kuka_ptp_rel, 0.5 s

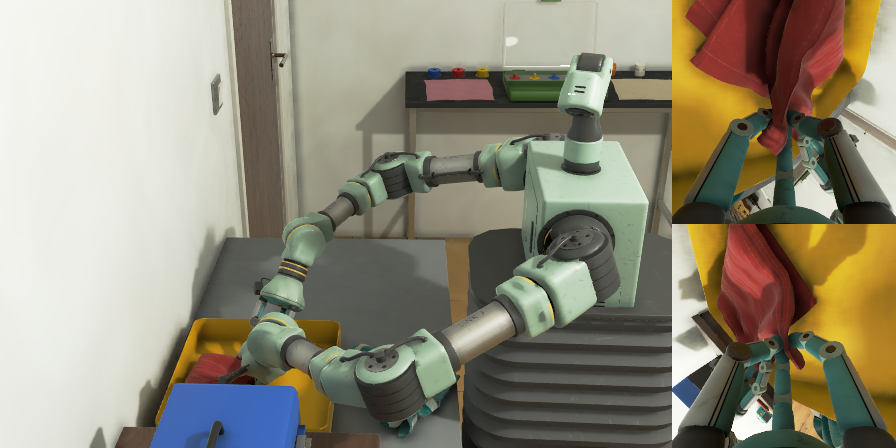R joints 74 27 -93 80 -101 42 21, 620 -2 867, 28 62 -73, -89 -11 -44, 1, tips 0 -7 146, 11 7 148, -6 1 147. L joints 71 35 -86 81 -97 48 7, 619 79 867, 28 -62 -73, 89 -12 44, 3, tips 0 9 147, 9 -5 149, -8 -3 148. Torso joints 373. Base. Camera 296 1465 1891, 10 -89 -45, -99 -10 -2

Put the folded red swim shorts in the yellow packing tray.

R: PTP_REL {A1 -1.29, A2 -0.03, A3 -0.41, A4 0.41, A5 -1.29, A6 -1.36, A7 1.24}
R: GRIP(40.7)
L: PTP_REL {A1 -1.60, A2 0.38, A3 -0.15, A4 0.44, A5 -0.51, A6 -1.48, A7 0.20}
L: GRIP(45.2)
